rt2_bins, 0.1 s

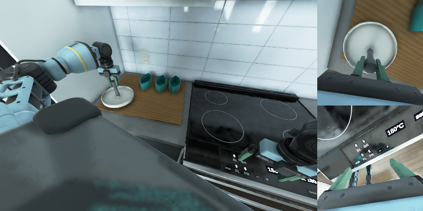R 380 -207 1015, 0 0 -100, 0 -100 0, 110. L 434 596 1050, 0 0 -100, 48 -88 0, 30. Base. Head 32 45. Camera 91 42 1438, 60 37 -71, 53 -85 0

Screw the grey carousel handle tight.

0 128 128 128 128 128 128 0 128 128 128 128 128 128 255 128 128 128 128 128
